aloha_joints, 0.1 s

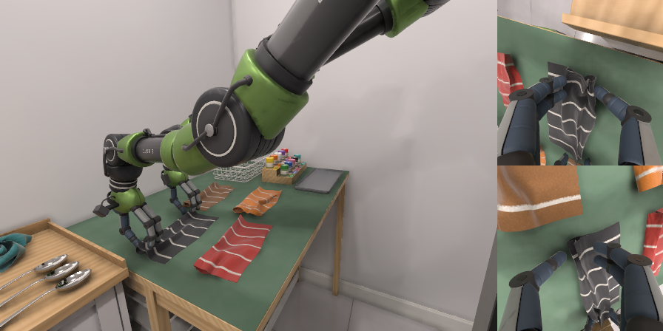R joints -14 56 14 -9 -53 -159, 688 -69 810, -37 -1 -93, -93 6 37, 40, tips 0 -29 145, 12 28 146, -12 28 146. L joints -10 38 49 -6 -69 -164, 659 126 809, -37 -1 -93, 92 10 -37, 39, tips 0 29 145, 12 -28 147, -12 -27 147. Torso joints 632. Base. Camera 182 462 1127, 45 -86 -25, -89 -45 -4
[-0.166, 0.665, 0.849, -0.112, -1.211, -2.860, 0.31, 0.000, 0.029, 0.145, 0.012, -0.028, 0.147, -0.012, -0.027, 0.147, -0.249, 0.980, 0.247, -0.152, -0.933, -2.779, 0.31, 0.000, -0.029, 0.145, 0.012, 0.028, 0.146, -0.012, 0.028, 0.146, 0.632, 0.000, 0.000, 0.000]

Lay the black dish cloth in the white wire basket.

[-0.168, 0.657, 0.872, -0.118, -1.218, -2.859, 0.32, 0.000, 0.030, 0.145, 0.012, -0.028, 0.147, -0.012, -0.027, 0.147, -0.250, 0.916, 0.384, -0.150, -0.994, -2.787, 0.32, 0.000, -0.030, 0.146, 0.012, 0.028, 0.146, -0.012, 0.028, 0.146, 0.632, 0.000, 0.000, 0.000]
